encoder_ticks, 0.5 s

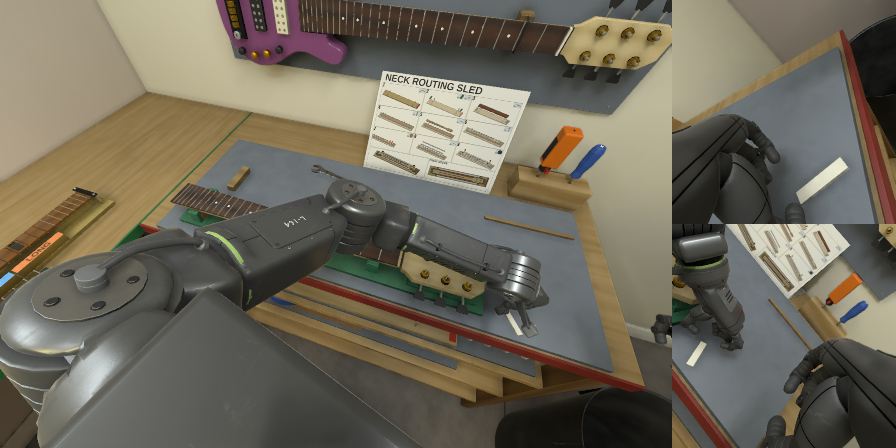R joints 109 84 -120 119 80 -42 10, 461 -321 183, 0 0 -100, 88 47 0, 14, tips 14 21 90, 14 58 92, 6 37 62, -8 34 55, -18 33 50. L joints 67 -2 -97 70 45 -46 42, 507 -173 35, 0 0 -100, -70 72 0, 26, tips 13 -13 90, 13 -65 91, 6 -37 63, -8 -34 56, -17 -33 50. Torso joints 854. Base. Head 33 52. Camera 117 38 617, 51 34 -79, 55 -84 0
3288,3008,677,3402,2960,1566,2157,14,14,21,90,14,58,92,6,37,62,-8,34,55,-18,33,50,2808,2029,942,2844,2563,1525,2530,26,13,-13,90,13,-65,91,6,-37,63,-8,-34,56,-17,-33,50,854,0,0,2048,2428,2641

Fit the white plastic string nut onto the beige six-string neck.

3289,3006,678,3404,2958,1565,2162,14,14,21,90,15,58,92,6,37,62,-9,34,55,-18,33,50,2809,2033,942,2848,2563,1525,2529,26,13,-13,90,13,-65,91,6,-36,62,-8,-34,56,-18,-33,50,854,0,0,2048,2427,2640
